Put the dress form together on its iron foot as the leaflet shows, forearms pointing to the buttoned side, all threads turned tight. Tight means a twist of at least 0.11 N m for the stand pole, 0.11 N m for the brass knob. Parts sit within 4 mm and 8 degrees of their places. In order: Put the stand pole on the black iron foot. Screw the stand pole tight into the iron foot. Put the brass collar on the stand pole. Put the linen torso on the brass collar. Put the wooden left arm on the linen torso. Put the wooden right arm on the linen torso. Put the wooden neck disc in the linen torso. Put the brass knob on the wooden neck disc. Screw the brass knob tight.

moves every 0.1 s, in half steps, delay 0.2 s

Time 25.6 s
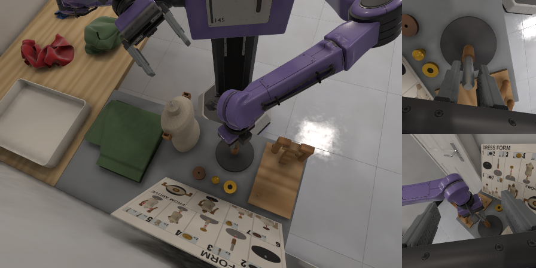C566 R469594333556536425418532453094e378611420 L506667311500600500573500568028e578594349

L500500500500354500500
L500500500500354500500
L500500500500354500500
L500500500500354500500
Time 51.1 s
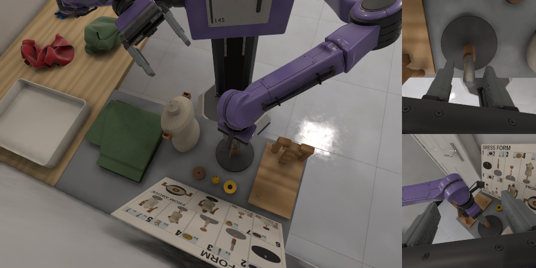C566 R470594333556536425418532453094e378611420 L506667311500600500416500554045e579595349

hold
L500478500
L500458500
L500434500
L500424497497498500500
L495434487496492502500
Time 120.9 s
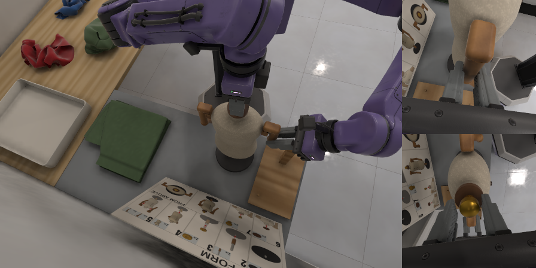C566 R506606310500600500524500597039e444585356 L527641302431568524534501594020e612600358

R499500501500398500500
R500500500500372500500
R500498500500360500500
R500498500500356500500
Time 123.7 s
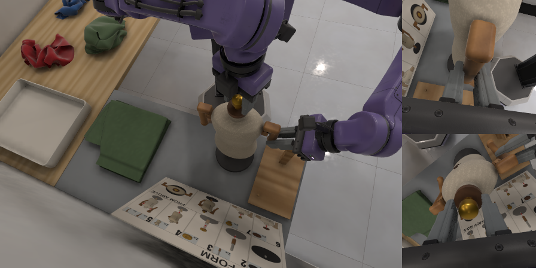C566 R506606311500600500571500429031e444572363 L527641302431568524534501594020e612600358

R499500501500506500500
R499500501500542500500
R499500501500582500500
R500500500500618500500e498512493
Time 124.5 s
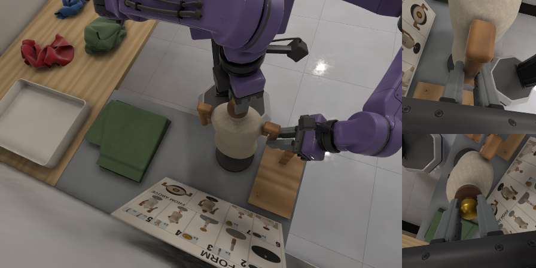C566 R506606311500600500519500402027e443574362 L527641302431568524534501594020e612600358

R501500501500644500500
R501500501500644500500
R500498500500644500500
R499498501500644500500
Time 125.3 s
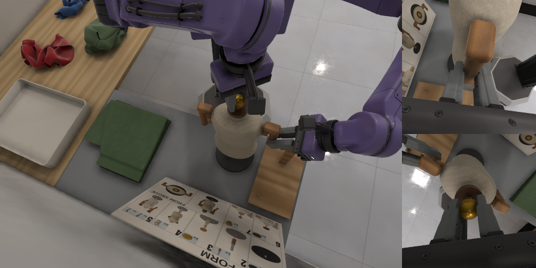C566 R506606311500600500403500475027e443577360 L527641302431568524534501594020e612600358

R500498500500644500500
R500498500500644500500
R500498503499644499500
R501498501499644499500
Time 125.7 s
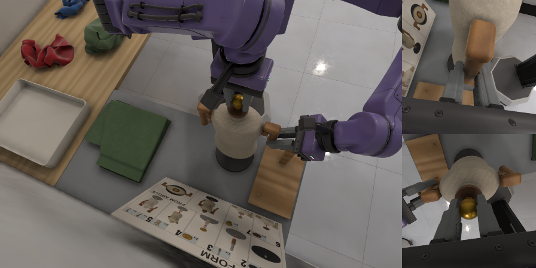C566 R506606311500600500413500549027e443579359 L527641302431568524534501594020e612600358

R501498501500644500500
R500498500500644500500
R500498500500638500500
R500498500499602499500
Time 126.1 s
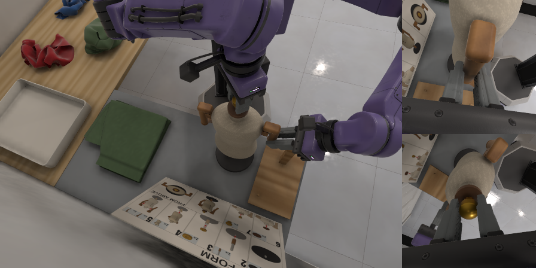C566 R506606311500600500470500595027e443582358 L527641302431568524534501594020e612600358

R499498501499562499500
hold
hold
hold
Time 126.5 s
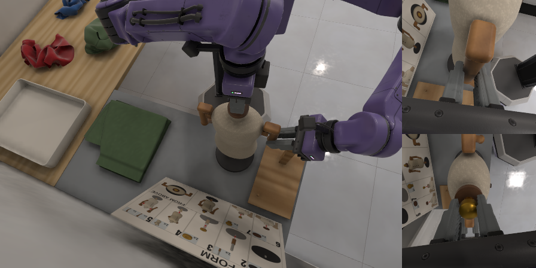C566 R506606311500600500522500598027e444584357 L527641302431568524534501594020e612600358

R501498501500500500500
R501498501500500500512
hold
hold
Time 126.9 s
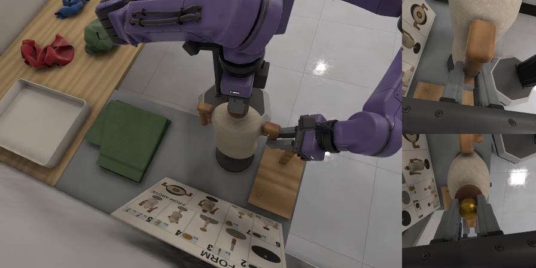C566 R506606311500600500525500597027e443584356 L527641302431568524534501594020e612600358

R500500500
R500500500500492500500
R500500500500454500500
R500500500500412500500
R500500500500376500500
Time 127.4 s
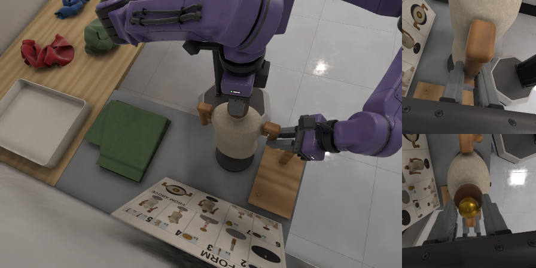C566 R506606311500600500523500597039e444584356 L527641302431568524534501594020e612600358

R500500500500358500500
R500500500500350500500
R500500500500348500500
R500498500500348500500
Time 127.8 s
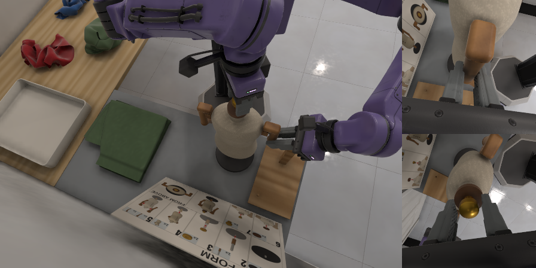C566 R506606311500600500463500593039e443582358 L527641302431568524534501594020e612600358

R500498500500348500500
R500498500500348500500
R500500500499348499500
R499500501500348500500
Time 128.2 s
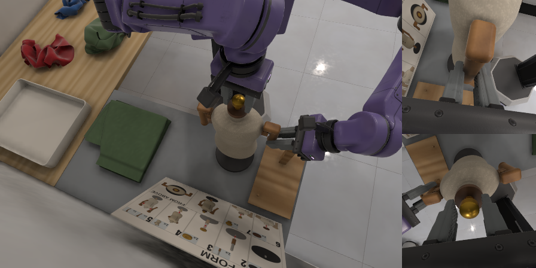C566 R506606311500600500407500538039e443579359 L527641302431568524534501594020e612600358

R499500501500346500500
R500498500500346500500e500492506
R500500500500346500500
R500498500500348500500
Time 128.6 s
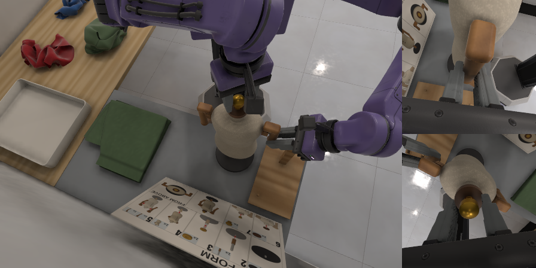C566 R506606311500600500409500459039e443576361 L527641302431568524534501594020e612600358

R500500500500348500500
R500500500500348500500
R500500500500348500500
R500500500500348500500
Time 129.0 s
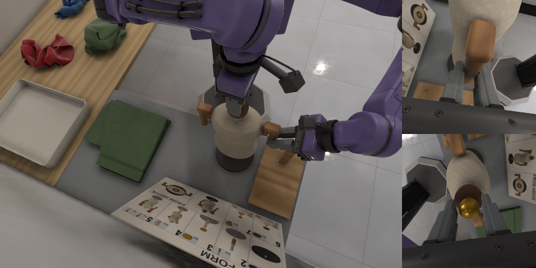C566 R506606311500600500466500406039e443575361 L527641302431568524534501594020e612600358

R500498500500352500500
R500500500500376500500
R500500500500404500500
R500500500500442500500
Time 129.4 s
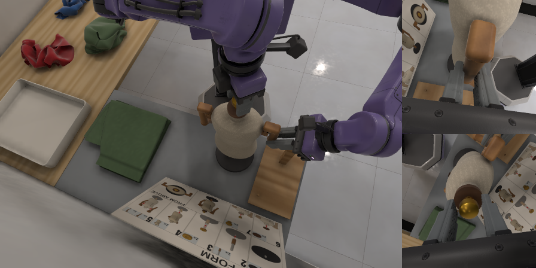C566 R506606311500600500543500410039e443573363 L527641302431568524534501594020e612600358

hold
hold
R499498501500496500461
hold
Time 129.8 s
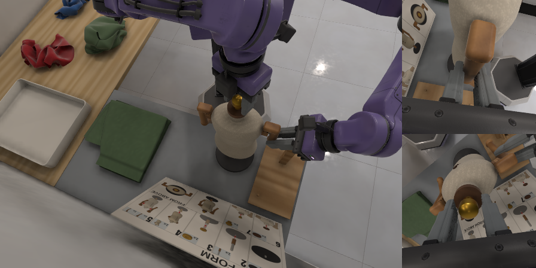C566 R506606311500600500570500429039e443573363 L527641302431568524534501594020e612600358

hold
hold
R501500501501508501500
R501500501501542501500
R501500501501584501500
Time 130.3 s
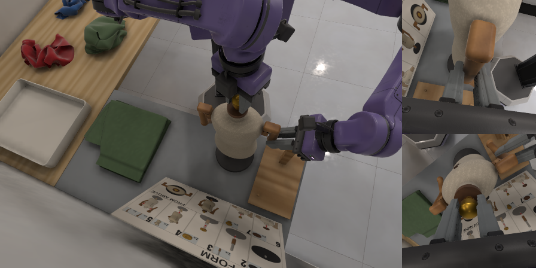C566 R506606311500600500571500429027e443573363 L527641302431568524534501594020e612600358

R500500500500618500500
R499500501500634500500
R499500501501640499500e497514492
R499498501501642499500
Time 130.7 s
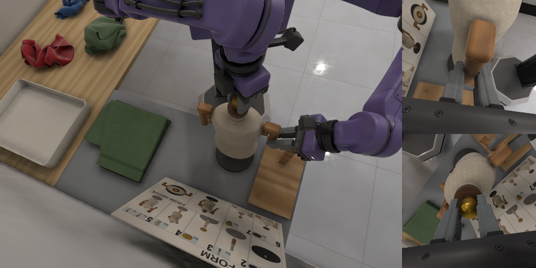C566 R506606311500600500545500410027e444573363 L527641302431568524534501594020e612600358

R500498500501644499500
R501498501500644500500
R501498501500644500500
R500498503500644500500
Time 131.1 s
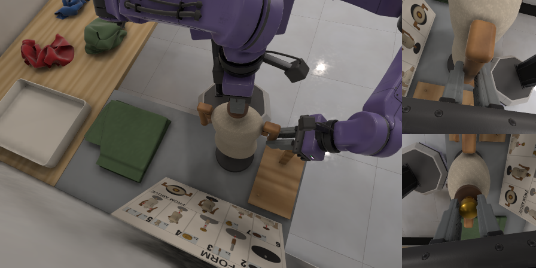C566 R506606311500600500472500404027e443575362 L527641302431568524534501594020e612600358

R500498503501644499500
R499498501501644499500
R500498500501644499500
R501498501500644500500e500518489
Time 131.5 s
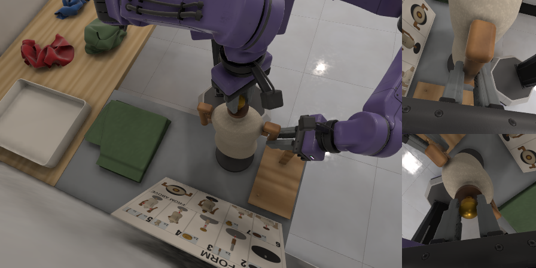C566 R506606311500600500414499449027e443576361 L527641302431568524534501594020e612600358

R501498501500644500500
R501498501499644499500
R500498500499644499500
R500498500499644499500
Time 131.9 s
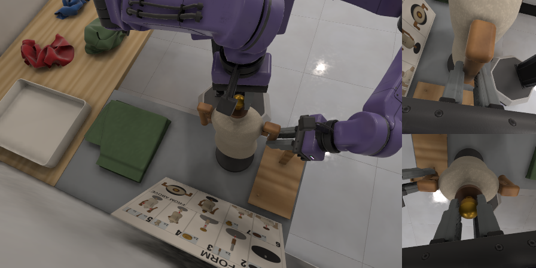C566 R506606311499600500403499522027e443578359 L527641302431568524534501594020e612600358

R500498500500644500500
R501498501500644500500
R501498501500644500500
R500498500499638499500
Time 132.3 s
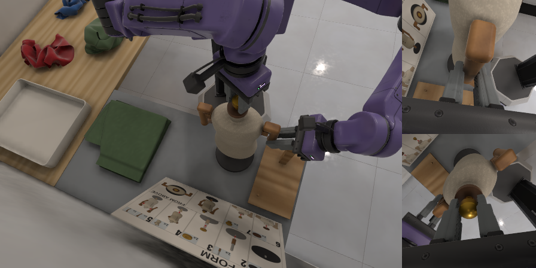C566 R506606311500600500445500583027e443581358 L527641302431568524534501594020e612600358

R500498500499602499500
R499498501499562499500
hold
hold
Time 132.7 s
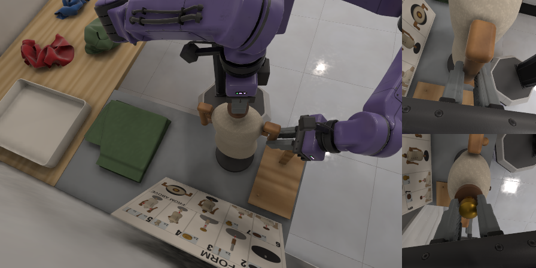C566 R506607311500600500513500599027e443584357 L527641302431568524534501594020e612600358

R500498500
hold
R500498500500500500512
hold
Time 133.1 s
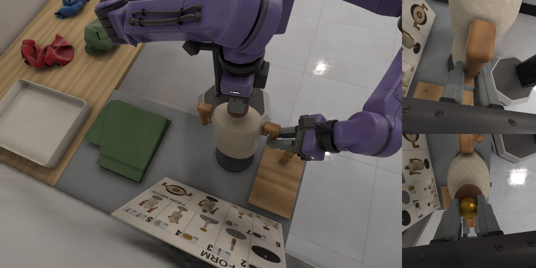C566 R506607311500600500525500597027e443584356 L527641302431568524534501594020e612600358

hold
hold
R500500500500492500500
R500500500500454500500
R500500500500412500500
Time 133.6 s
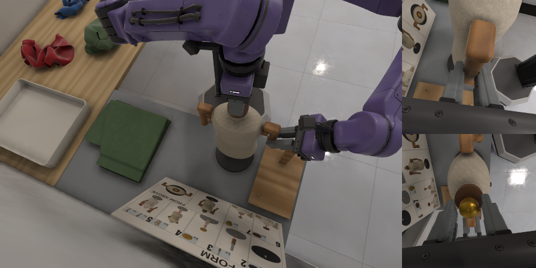C566 R506606311500600500525500597039e443584357 L527641302431568524534501594020e612600358

R500500500500376500500
R500500500500358500500
R500498500500350500500
R500498500500348500500
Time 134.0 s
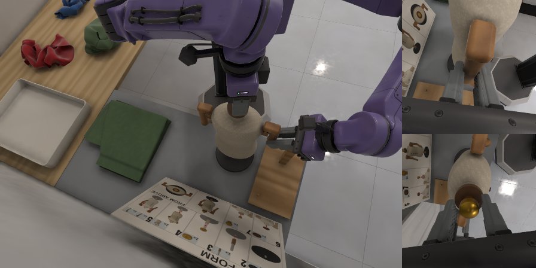C566 R506606311500600500491500600039e443583357 L527641302431568524534501594020e612600358

R500498500500348500500
R501500501499348499500
R500500503499348499500
R499500501499348499500
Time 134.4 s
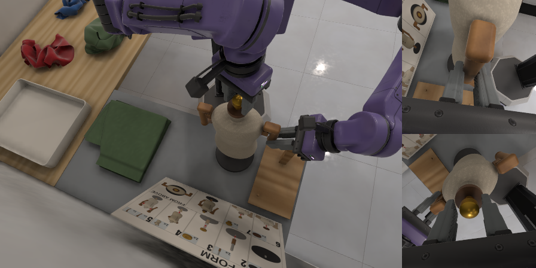C566 R506606311500600501423500563039e443579359 L527641302431568524534501594020e612600358

R500500500500348500500
R500498500500348500500
R500500500500346500500e503492506
R500500500500346500500
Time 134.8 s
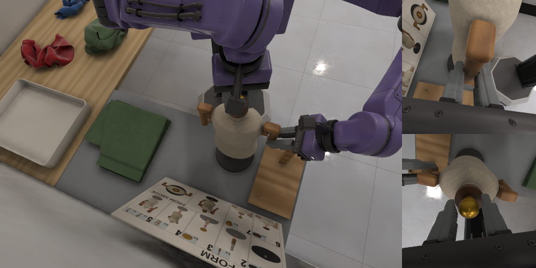C566 R506606311500600500401500489039e443577360 L527641302431568524534501594020e612600358

R500500500500346500500
R500498500500348500500
R500498500500348500500
R500500500500348500500
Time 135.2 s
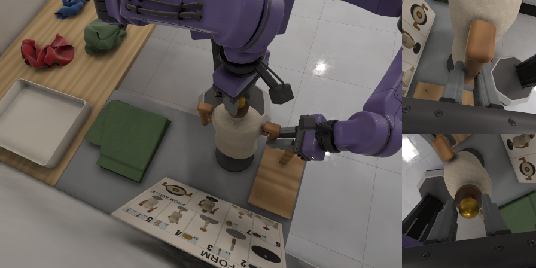C566 R506606311500600500440500420039e443575361 L527641302431568524534501594020e612600358

R500500500500348500500
R500500500500352500500
R499500501500376500500
R500498500500404500500
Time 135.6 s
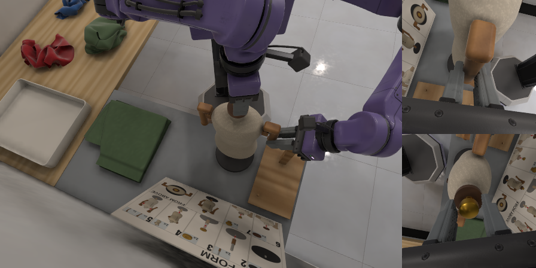C566 R506606311500600500515500401039e444574362 L527641302431568524534501594020e612600358

R499498501500442500500
hold
R500500500
R500500500500496500461
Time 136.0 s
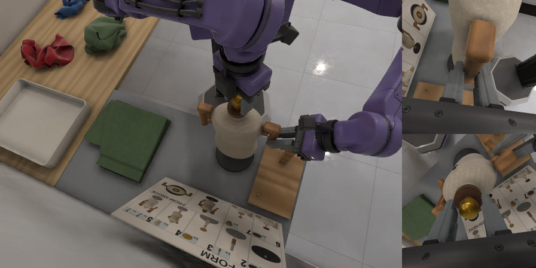C566 R506606311500600500567500426039e444572363 L527641302431568524534501594020e612600358

hold
hold
hold
R500500500500508500500
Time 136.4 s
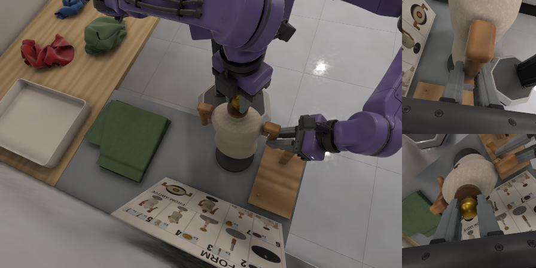C566 R506606311500600500571500429027e444572363 L527641302431568524534501594020e612600358

R500500500500542500500
R500500500500584500500
R500500500500618500500
R500500500500634500500
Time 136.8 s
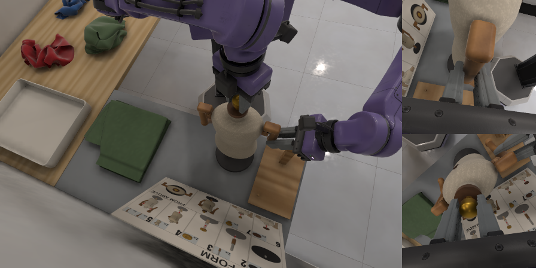C566 R506606311500600500564500423027e444572363 L527641302431568524534501594020e612600358

R500500500500640500500e497514492
R500500500500642500500
R499500501500644500500
R499500501500644500500
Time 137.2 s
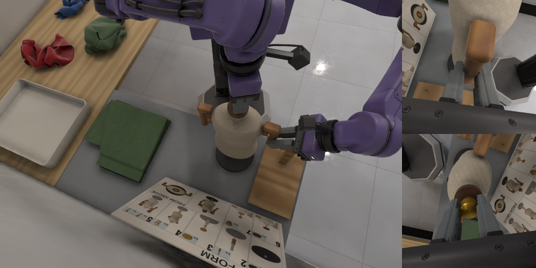C566 R506606311500600500500500400027e444573363 L527641302431568524534501594020e612600358

R499500501499644499500
R500500500500644500500
R500500500500644500500
R500500500500644500500
